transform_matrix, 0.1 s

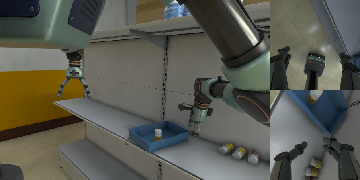R 503 -469 781, 47 -1 -88, 86 -20 46, 40, tips 0 -29 145, 12 28 147, -12 28 147. L 677 115 887, -1 5 -100, 19 -98 -5, 126, tips 0 75 145, 12 -74 147, -12 -74 147. Camera -228 -219 1085, 98 1 -18, 2 -100 2
right matrix: 0.183 0.863 0.470 0.503 0.979 -0.201 -0.011 -0.469 0.085 0.462 -0.883 0.781; gripper: 0.040; thumb: 0.000 -0.029 0.145; index: 0.012 0.028 0.147; middle: -0.012 0.028 0.147
left matrix: 0.982 0.187 -0.009 0.677 0.187 -0.981 0.050 0.115 0.000 -0.051 -0.999 0.887; gripper: 0.126; thumb: 0.000 0.075 0.145; index: 0.012 -0.074 0.147; middle: -0.012 -0.074 0.147

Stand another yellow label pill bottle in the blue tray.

right matrix: 0.087 0.870 0.486 0.478 0.986 -0.006 -0.167 -0.517 -0.142 0.494 -0.858 0.777; gripper: 0.041; index: 0.012 0.029 0.147
left matrix: 0.982 0.187 -0.009 0.677 0.187 -0.981 0.050 0.115 0.001 -0.051 -0.999 0.888
